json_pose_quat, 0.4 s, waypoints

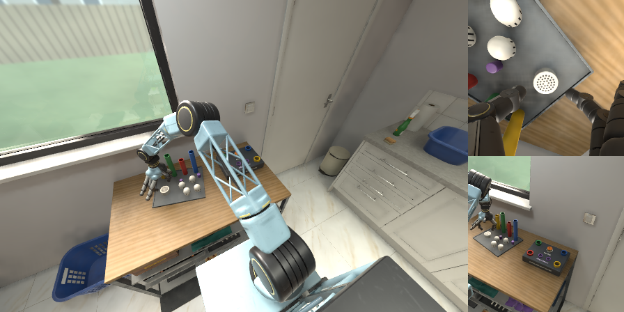R 766 325 98, -2 4 -100, -51 86 5, 70, tips 0 -47 176, 30 122 159, 0 46 178, -30 122 159. Base. Camera 15 169 938, 65 -31 -69, -43 -90 0
{"arm": {"position": [0.766, 0.325, 0.098], "rotation": [0.006, 0.262, -0.965, -0.024], "gripper": 0.070, "thumb": [0.000, -0.047, 0.176], "index": [0.030, 0.122, 0.159], "middle": [0.000, 0.046, 0.178], "ring": [-0.030, 0.122, 0.159]}, "base": [0.000, 0.000, 0.000]}

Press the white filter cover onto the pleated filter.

{"arm": {"position": [0.769, 0.330, 0.068], "rotation": [0.002, 0.263, -0.964, -0.026], "gripper": 0.071, "thumb": [0.000, -0.048, 0.176], "index": [0.030, 0.126, 0.156], "ring": [-0.030, 0.126, 0.156]}}
